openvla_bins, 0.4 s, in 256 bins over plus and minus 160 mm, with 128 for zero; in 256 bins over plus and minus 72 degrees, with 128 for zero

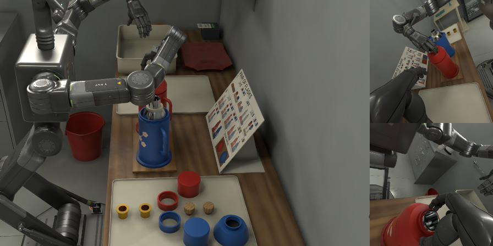R -136 -208 1854, -4 82 57, -78 -38 49, 67, tips 14 5 124, 24 87 125, 6 88 125, -10 40 66, -22 39 59. L -232 -429 2037, -4 82 56, -51 -50 70, 96, tips 15 30 112, 21 -123 113, 4 -123 114, -12 -124 110, -29 -119 90. Base. Camera 1181, 4 -82 -57

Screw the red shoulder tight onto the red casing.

127 129 129 128 129 129 113 128 139 128 128 116 128 128 117 128 128 128 128 128 128 128 128 128 128 128 128 128 255 128 128 128 128 128 128 128 128 128 128 128 128 128 128 128 128 128 128
